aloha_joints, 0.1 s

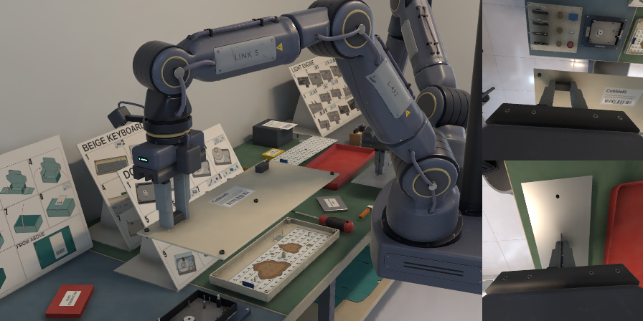R joints 42 29 -16 117 -9 19 -127, 253 -479 59, 0 0 -100, 98 -17 0, 2. L joints 21 25 -39 57 4 86 -66, 377 606 361, -1 -1 -100, -20 -98 1, 27. Torso joints 589. Base. Camera -45 1360 754, 36 -87 -34, -93 -37 -2
[0.367, 0.443, -0.675, 1.003, 0.069, 1.501, -1.146, 0.25, 0.740, 0.513, -0.287, 2.035, -0.163, 0.323, -2.222, 0.01, 0.589, 0.000, 0.000, 0.000]

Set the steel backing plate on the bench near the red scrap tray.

[0.371, 0.446, -0.674, 0.996, 0.071, 1.512, -1.147, 0.01, 0.767, 0.599, -0.275, 2.016, -0.163, 0.250, -2.217, 0.00, 0.589, 0.000, 0.000, 0.000]
